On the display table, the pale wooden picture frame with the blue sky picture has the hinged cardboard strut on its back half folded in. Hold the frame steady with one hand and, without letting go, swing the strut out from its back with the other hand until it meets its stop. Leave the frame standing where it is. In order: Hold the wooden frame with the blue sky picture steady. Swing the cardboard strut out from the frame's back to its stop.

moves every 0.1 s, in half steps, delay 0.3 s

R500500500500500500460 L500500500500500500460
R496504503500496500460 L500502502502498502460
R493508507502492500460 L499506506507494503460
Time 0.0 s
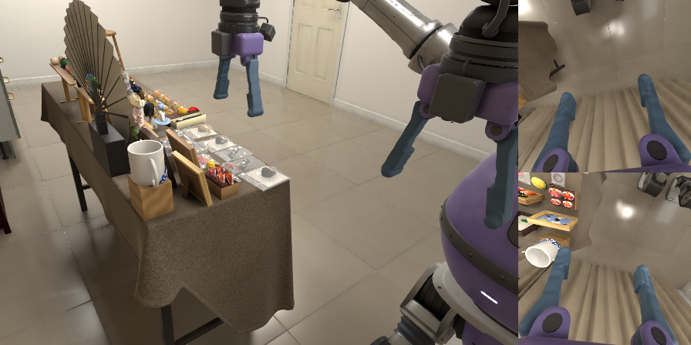C530 R493550403500600500560500420100e546492463 L551546324500600500560500420100e613503275

R486516516502484500460 L498516512513486504500
R475526526504472501466 L497526519521478507460
R468536533506462501500 L496534527530472510460
R463540538506456501500 L494538529536466509468
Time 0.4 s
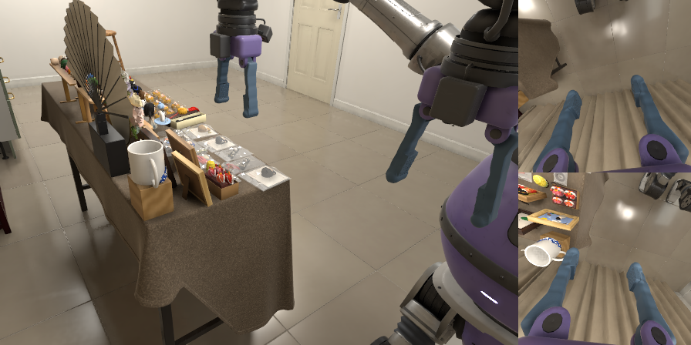C530 R491552405500600501565501424059e546493463 L551548325498600505564505424060e614505273

R463542540506452499500 L493540533539464506500
R465542537508452499500 L493538535541466506500
R467542535508452499500 L493538533541466504500e517552463
R466540533508454499500 L493538533542466500500e516552469
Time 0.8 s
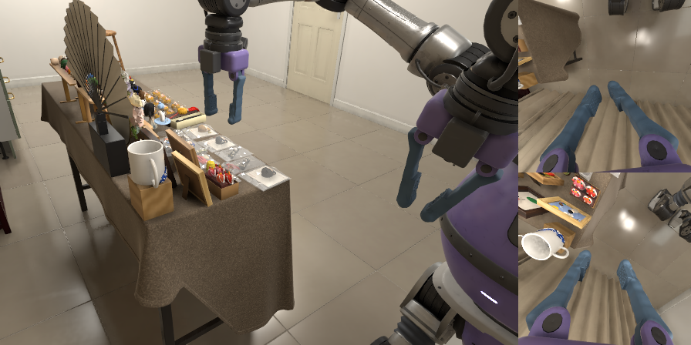C530 R484561413499600505586503450045e543499464 L549556332487595528580527446012e616514264

R468538533508454499500 L491538536544470498500
R470538533508452499500 L491540536544472498500
R472538530508452497500 L491540536544472496500
R474536528508452497500 L491538536545474491500
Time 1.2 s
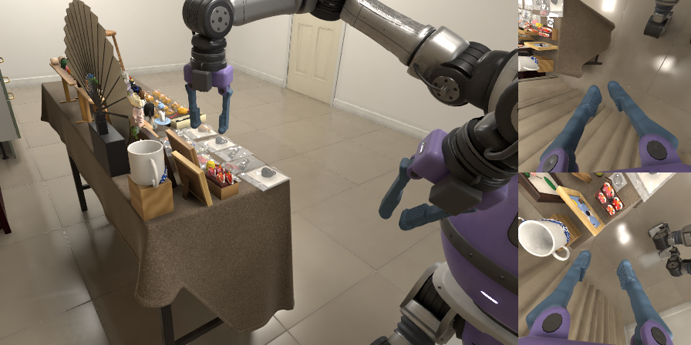C530 R476570420498599510599504484045e540503463 L547565340476581553589540479012e620527257

R475536526508452497500 L491536534547476491500
R477536525507454495500 L491536536547476489500
R477534524509454495500 L491536538549480487500
R479534523509452493500 L489538538549482487500
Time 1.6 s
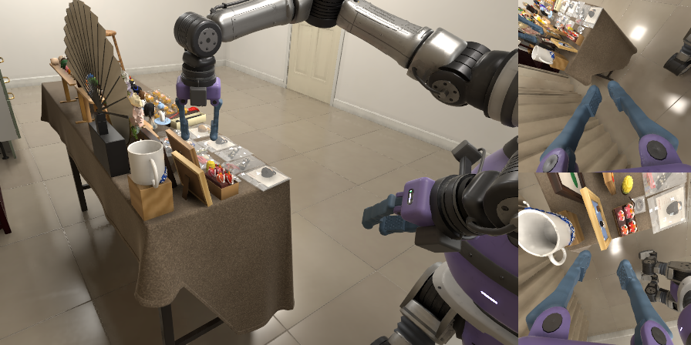C530 R470578427496599515598501521045e537506462 L545574348467561572592536512012e623544254

R482532519507456493500 L491536534545486487500
R486526516507462495500 L492530529541490488500
R490520512506470497500 L493522523531492491500
R493512507504482497500 L494514515520494495500
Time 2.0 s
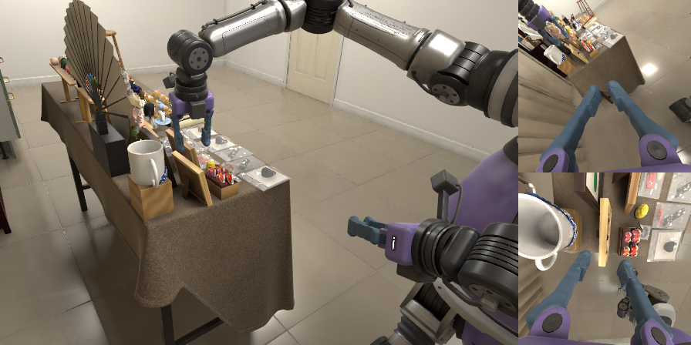C530 R466585432496598519586494550045e535508460 L543581355461539584592520533012e626559257

R497506505502492498500 L499508508510498497500
L500504502504500499500
hold
hold
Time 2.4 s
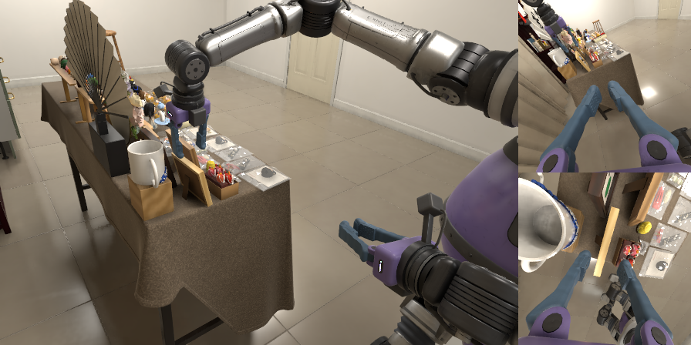C530 R464589434495597522575489566045e534510458 L542585360459523588591507541012e629576263

R500502500
R500512502
R500522502
R501532504
R501538504500500500493
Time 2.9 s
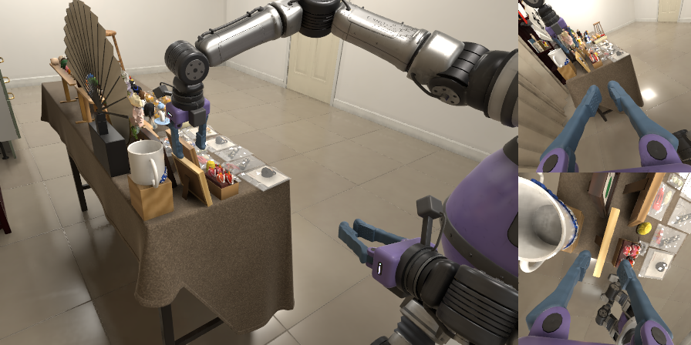C530 R464589434495597522575489566045e534510458 L542585360459523588591507541012e630576264

R501536504
R499532504500500500486
R498524502
R500514502
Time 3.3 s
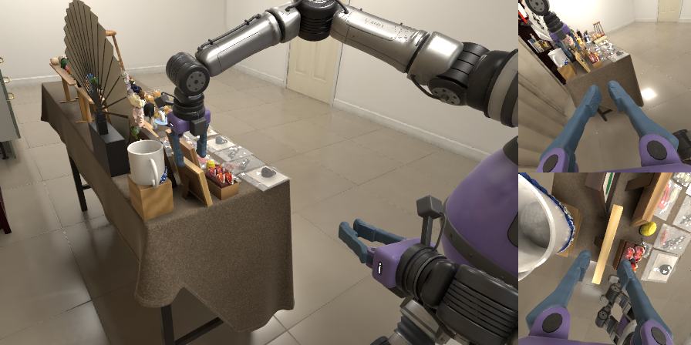C530 R464597435495597522575489566045e532513458 L542585360459523588591507541012e630576264

R500506500
hold
R500500500
R500500500500500500469
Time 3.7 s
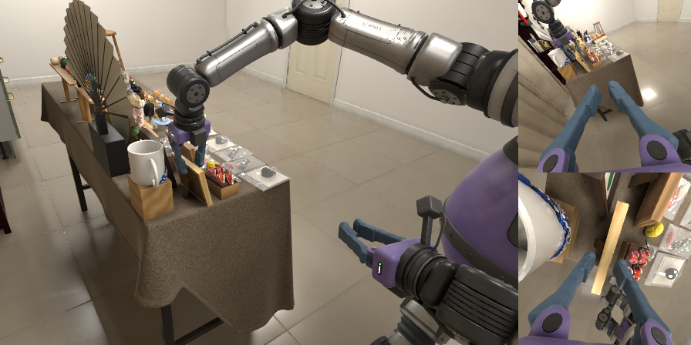C530 R464602435495597522575489566031e531514457 L542585360459523588591507541012e630576264

hold
hold
hold
hold
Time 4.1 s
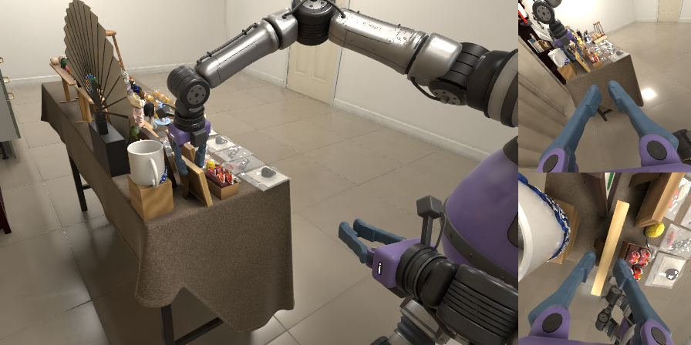C530 R464602435495597522575489566021e531514457 L542585360459523588591507541012e630576264

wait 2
R500496500
R500490500
R500486500
R500488500
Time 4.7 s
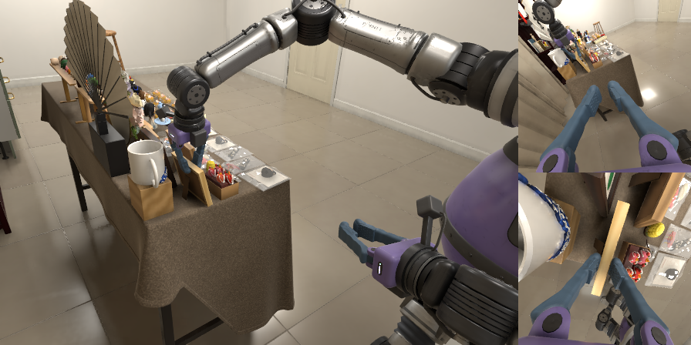C530 R464602435495597522575489566014e531514457 L542585360459523588591507541012e630576264

R500492500
hold
hold
hold
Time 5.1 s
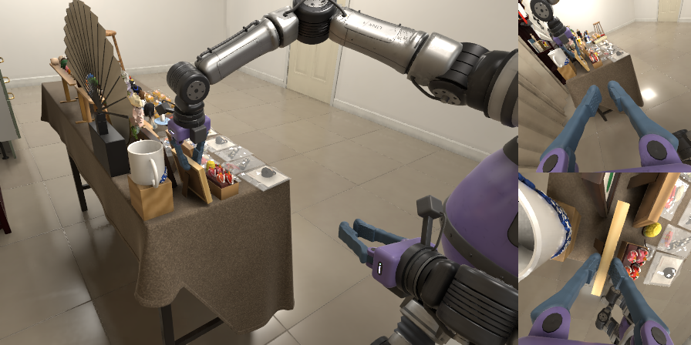C530 R464599435495597522575489566014e532513457 L542585360459523588591507541012e630576264

R507494493
R516490484
R528480470
R542474456
R554468444
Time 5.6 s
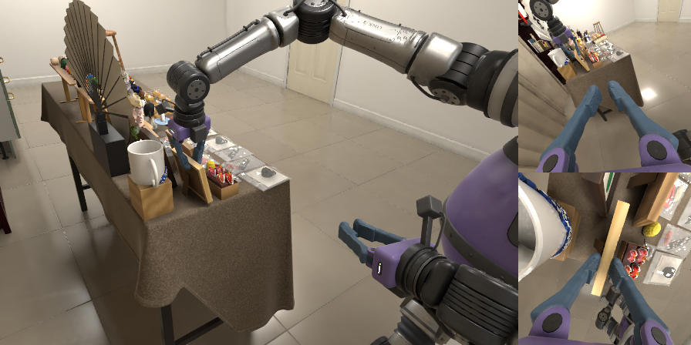C530 R465598434495597522575489566014e533513458 L542585360459523588591507541012e630576264

R564466438
R566466438
R568468438
R570468439
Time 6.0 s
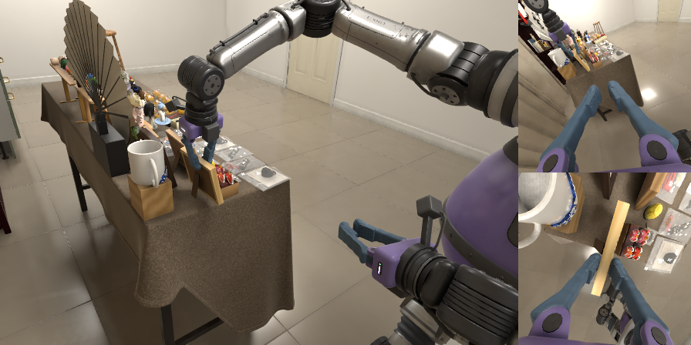C530 R473594425494597522575489566014e535510460 L542585360459523588591507541012e630576264

R572470439
R572472441
R572472441
R572472441
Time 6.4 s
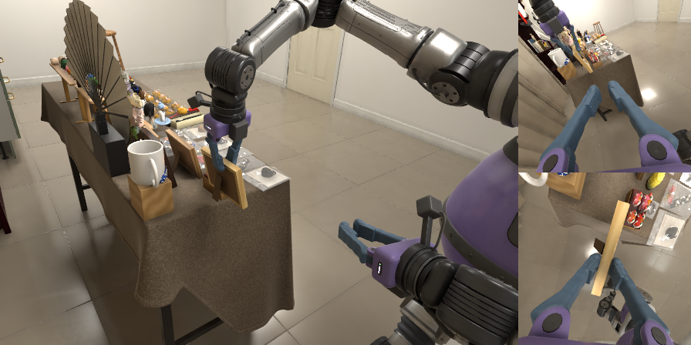C530 R491585410494597522575489566014e537503459 L542585360459523588591507541012e630576264

R572472441
R574472441
R574472441
R574474441
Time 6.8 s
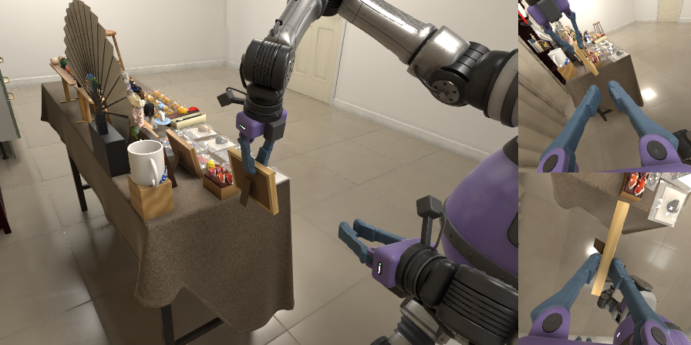C530 R505580399494597522575489566014e537498455 L542585360459523588591507541012e630576264

R575476443
R567478448
R558480455e493492465
R542486468e487508480
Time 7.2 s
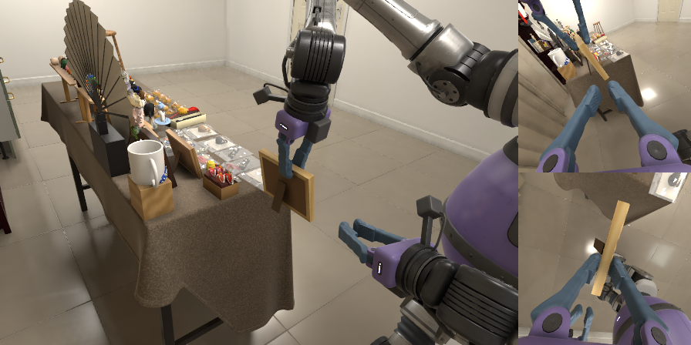C530 R524574384494597522575489566014e538488443 L542585360459523588591507541012e630576264

R524492482e490508487
R511496490e495504495
hold
hold
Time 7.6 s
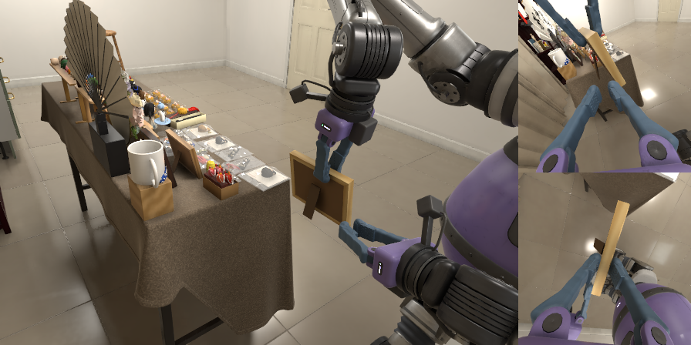C530 R534570376494597523575489566014e537486438 L542585360459523588591507541012e630576264

hold
L495500507
L488502518
L478506531e475496524
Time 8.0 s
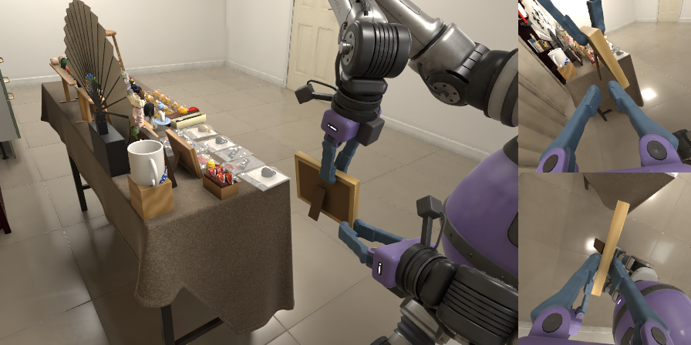C530 R536570375495597522575489566014e536487438 L542585360459523588591507541012e630576264

L472510540
L470510545498502500500
L472510542
L477506534
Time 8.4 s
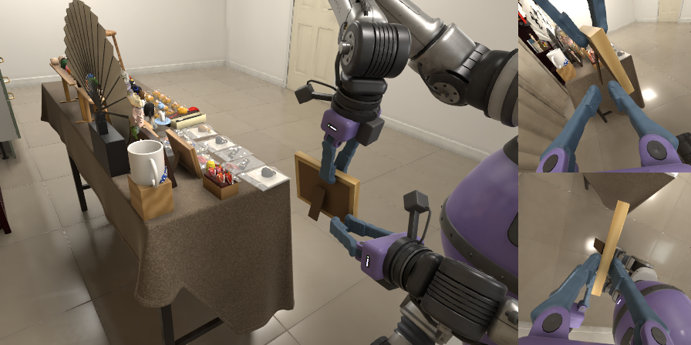C530 R536570375495597522575489566014e536487438 L538587366459523588591507540012e625576269

L482504527
L485502522
L486502518
L490500514
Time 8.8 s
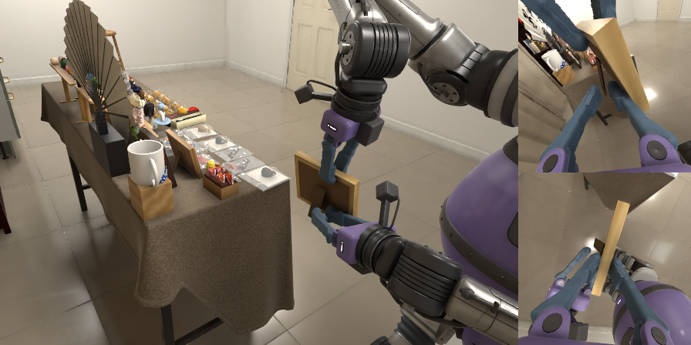C530 R536570375495597522575489566014e536487438 L532588374460523589592507539012e619576278

L493498507500500502500
R500500500500498500500 L494498501495500507500
L493500495490500512500
L491498493486500518500
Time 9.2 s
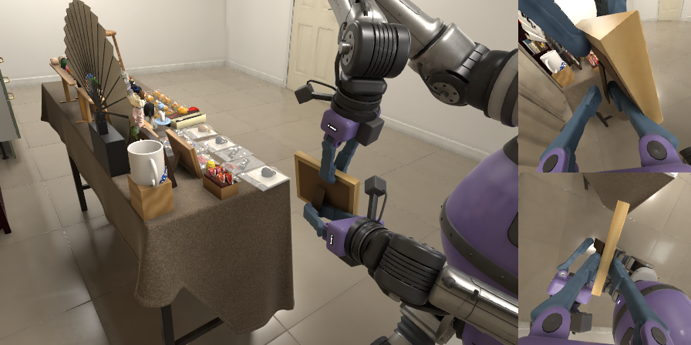C530 R536570375495597522575489566014e536487438 L530588377460523589592508539012e617576281

L491496491483500523500
L491494491479500525500
L489494492479500525500e490468483
L491494491481500523500e490468485
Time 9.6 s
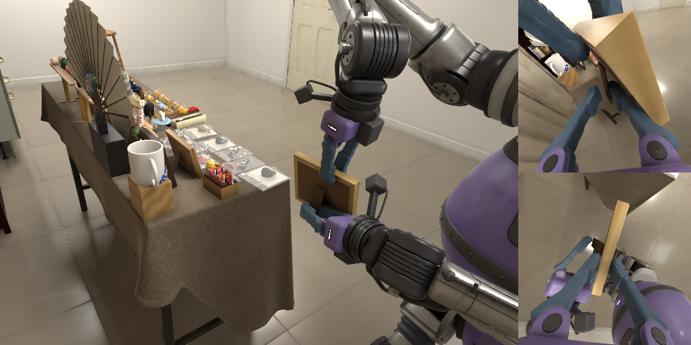C530 R536570375494597522574489566014e536487438 L528588376457526587590521538013e616575280

L491492491481498523500e492474489
L493492493484500518500e495480491
L495494497488500514500
hold
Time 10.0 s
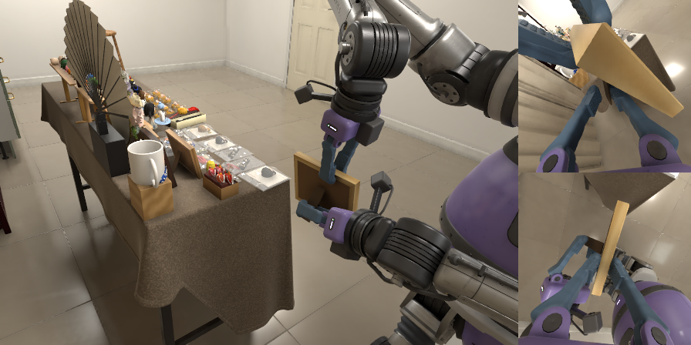C530 R536570375495597522574489566014e536487438 L526586374451531581583545533013e614568277

L500500500498500502500
L504502499
L508504499
L517502490
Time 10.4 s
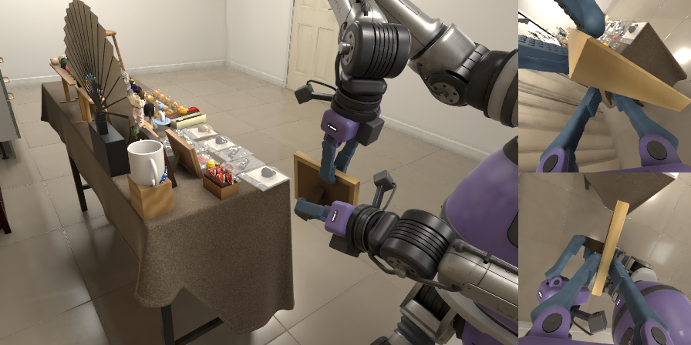C530 R536570375494597522574489566014e536487438 L525586373449532580580553530013e613565276

L523500476
L533496461503502495500
L541492450506504489500
L544486441512506482500
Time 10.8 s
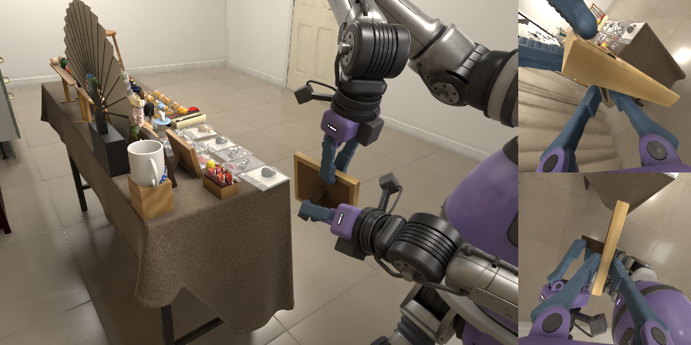C530 R536570375495597522574489566014e536487438 L528586371449532580580552530012e614565274

L544484441513508478500
L534484455511508480500
L520486473510506484500e518502483
L508492489507504491500e507500493
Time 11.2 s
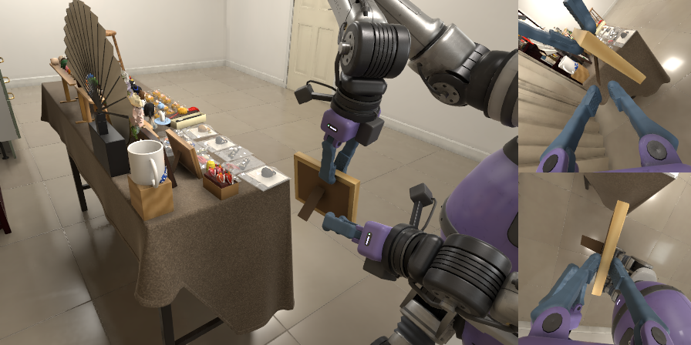C530 R536570375495597522574489566014e536487438 L537584360454532583585542531012e623567264

L501498496
hold
R500498500
R498498500
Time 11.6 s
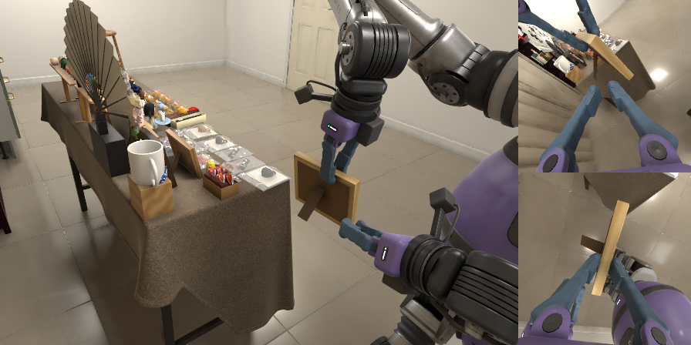C530 R536570375495597522574489566014e536487438 L541582354461531587590532530012e628568260

R493502507
R482506515
R466510527
R449516540502500500500
R438522549
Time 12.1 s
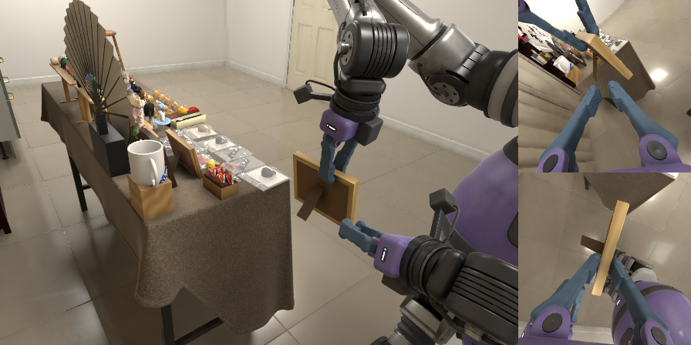C530 R535570376495597522574489566014e536488439 L541582354461531587590532530012e627569260

R431524556502502498500 L500500500500500500540
R428524559504502497500 L500500500500500500540
R426526559504500499500 L500500500500500500540
R428526559504500499500 L500500500500500500540
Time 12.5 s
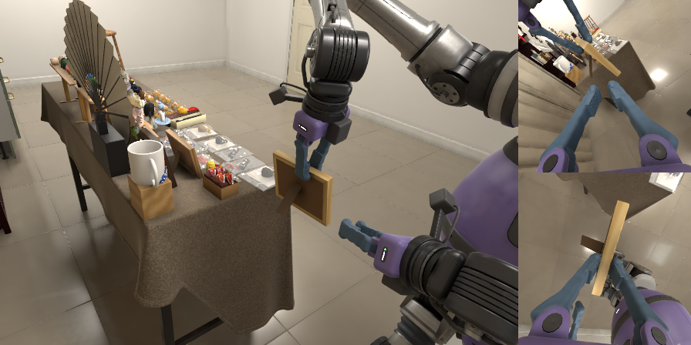C530 R522574386496597523574488566014e536495449 L541582354461531587590532530012e628569260

R428526559504500497500 L500500500500500500540
R428526559 L500500500500500500540
R430528559504500497500 L500500500500500500540
R430528559 L500500500500500500523
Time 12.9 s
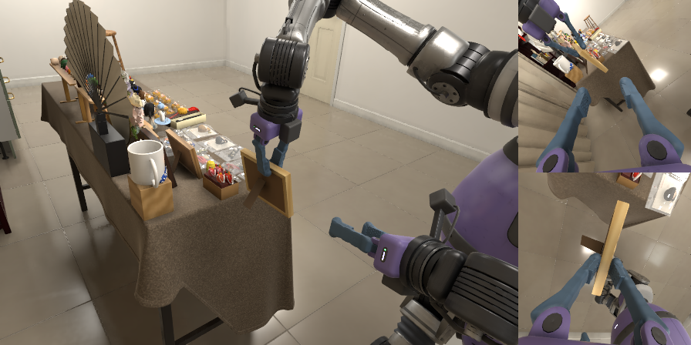C530 R506580399498597525574485565014e536502456 L541582354460531587590532530052e628569260

R430528559502500500500
R432530560502500500500
R432532562
R432532560502500500500
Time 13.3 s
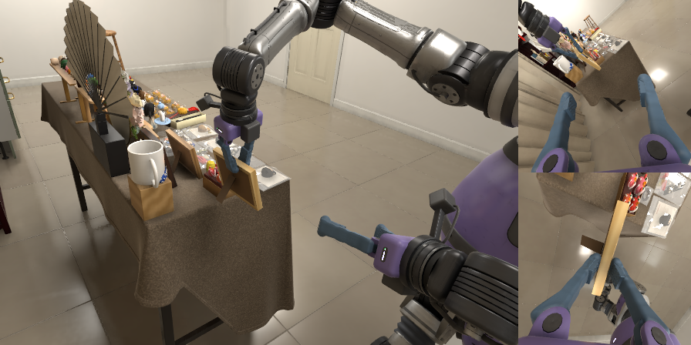C530 R490587412501596527574482565014e535507458 L541582354460531586590532530099e628569260

R436532560
R443530555
R455526549
R469522535
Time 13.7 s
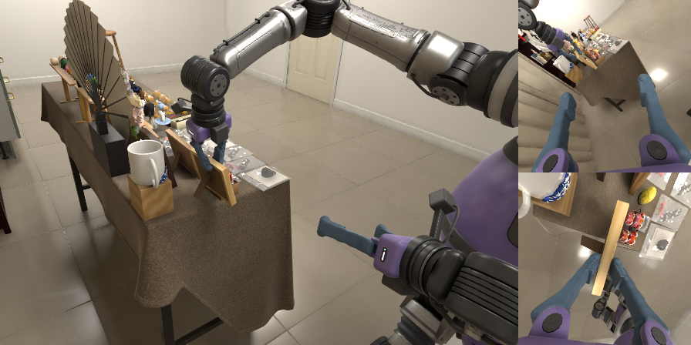C530 R477593425502596528574480564014e533510457 L541582354460531586590532530099e628569260

R483518521
R493514509
R500512502
hold
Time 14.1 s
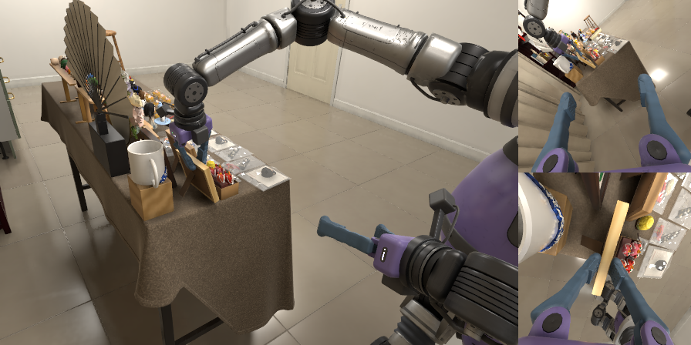C530 R466600436502596528574480564014e530515455 L541582354460531586590532530099e627569260

hold
R500504500500500500510
R500504500500500500508
hold
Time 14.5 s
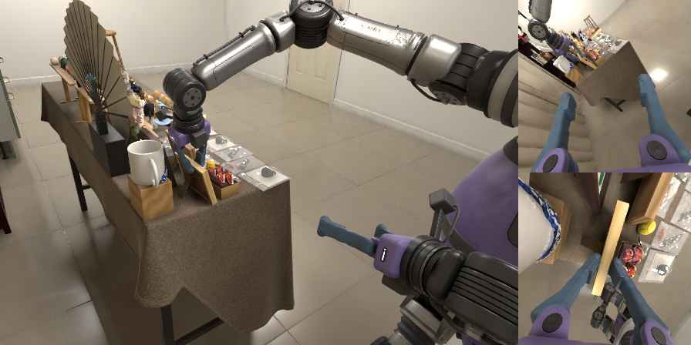C530 R466602437501596528574480564014e530516455 L541582354460531587590532530099e627569260

hold
hold
R500496498
R495494495
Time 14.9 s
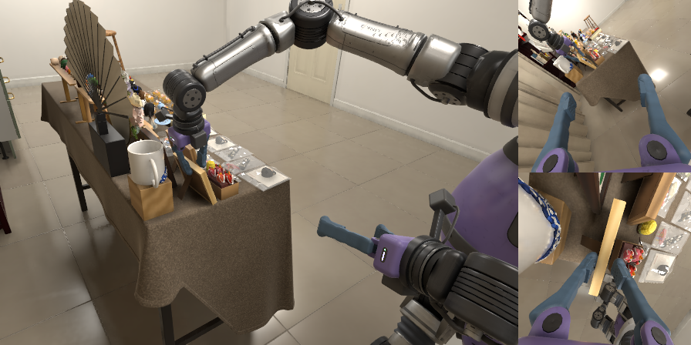C530 R466603437501596528574480564022e530516455 L541582354461531587590532530099e627569260

R493498493
R493504493500500500519
hold
hold
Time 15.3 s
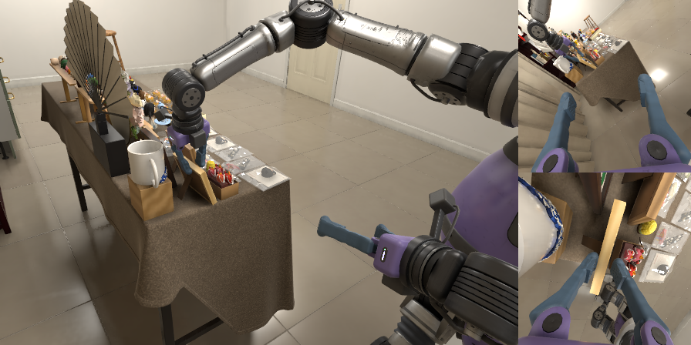C530 R465602436501596528574480564022e530516454 L541582354461531587590532530099e627569260

hold
R498498500
R498488500
R500472498
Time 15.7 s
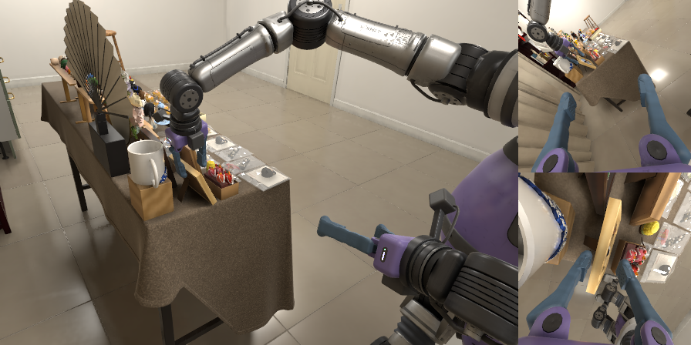C530 R465602435501596528574480564041e529516453 L541582354461531587590532530099e627569260

R503452495
R505434491500500500540
R507422493500500500540
R512416496500500500540
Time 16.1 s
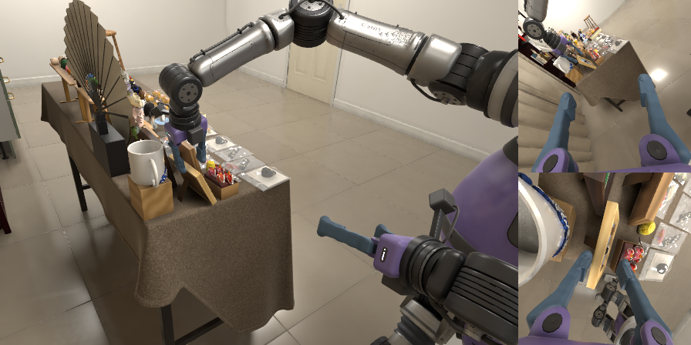C530 R465598435501596528574480564041e529515453 L541582354461531587590532530099e627569260

R514426502502500498538
R512444502
R506472501
R502492502500500500500
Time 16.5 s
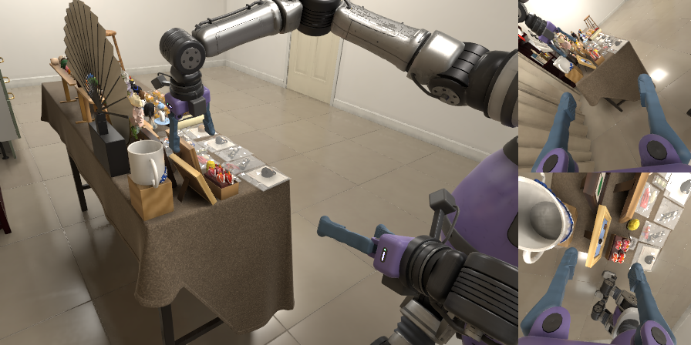C530 R467579434501596528574480564098e534508458 L541582354461531587590532530099e627569260

hold
hold
hold
hold
